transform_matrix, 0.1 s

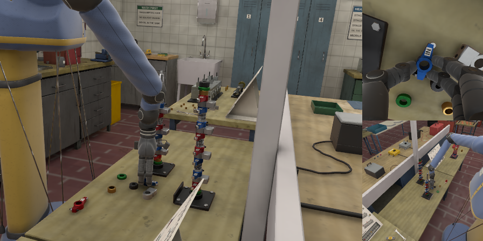R 553 -450 24, 0 0 -100, -1 -100 0, 21, tips 0 -21 176, 15 25 178, -15 19 177. Base. Camera 650 -1614 602, 2 96 -28, 100 -1 6
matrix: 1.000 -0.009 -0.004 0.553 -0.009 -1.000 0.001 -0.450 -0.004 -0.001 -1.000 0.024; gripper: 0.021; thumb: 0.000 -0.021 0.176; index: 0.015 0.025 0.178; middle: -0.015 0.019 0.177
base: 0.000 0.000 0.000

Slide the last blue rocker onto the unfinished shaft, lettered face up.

matrix: 1.000 -0.009 -0.005 0.553 -0.009 -1.000 0.001 -0.449 -0.005 -0.001 -1.000 0.025; gripper: 0.006; thumb: 0.000 -0.013 0.173; index: 0.015 0.014 0.175; middle: -0.015 0.014 0.176
